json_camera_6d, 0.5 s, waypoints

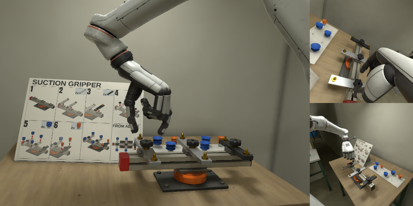R -20 71 789, -6 99 15, 100 7 -2, 33, tips 21 29 176, 22 104 178, 9 62 105, -14 58 93, -30 55 84. Base. Camera 363, 6 -99 -16
{"arm": {"position": [-0.020, 0.071, 0.789], "rotation": [0.031, -0.153, 0.988, 0.997, 0.069, -0.020], "gripper": 0.033, "thumb": [0.021, 0.029, 0.176], "index": [0.022, 0.104, 0.178], "middle": [0.009, 0.062, 0.105], "ring": [-0.014, 0.058, 0.093], "little": [-0.030, 0.055, 0.084]}, "base": [0.000, 0.000, 0.000]}

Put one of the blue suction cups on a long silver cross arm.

{"arm": {"position": [-0.005, 0.057, 0.885], "rotation": [-0.540, -0.162, 0.826, 0.840, -0.036, 0.542], "gripper": 0.033, "thumb": [0.021, 0.029, 0.176], "index": [0.021, 0.104, 0.178], "middle": [0.009, 0.062, 0.105], "ring": [-0.014, 0.058, 0.093], "little": [-0.030, 0.055, 0.084]}, "base": [0.000, 0.000, 0.000]}
